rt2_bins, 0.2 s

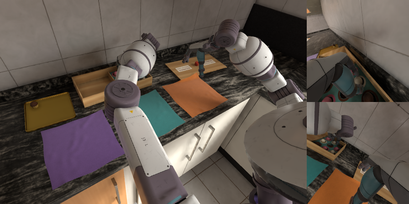R 746 -267 171, 0 0 -100, 100 0 0, 119, tips 21 -14 152, 30 130 154, 6 130 155. L 1028 10 52, 34 -6 -94, -18 -98 0, 17, tips 21 -32 153, 23 -85 155, 9 -54 89. Base. Camera 166 326 662, 61 -38 -70, -47 -88 7

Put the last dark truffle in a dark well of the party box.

0 128 128 128 128 128 128 0 128 128 128 128 128 128 128 128 128 128 128 128 128 128 128 215 128 128 128 128 128 128 128 128 129 128 128 128
